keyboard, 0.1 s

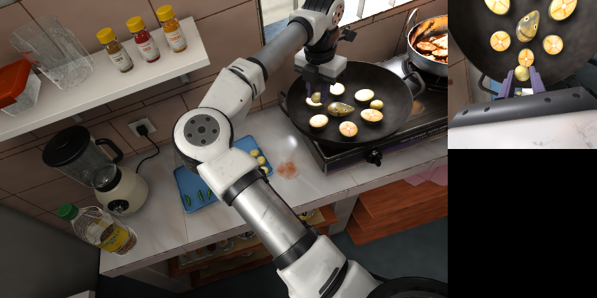R 134 506 517, 0 100 -1, 68 -1 -73, 29. Base. Camera 1382, -19 78 59, 97 24 0

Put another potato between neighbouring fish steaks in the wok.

> d16 f3 w17 e1 x4
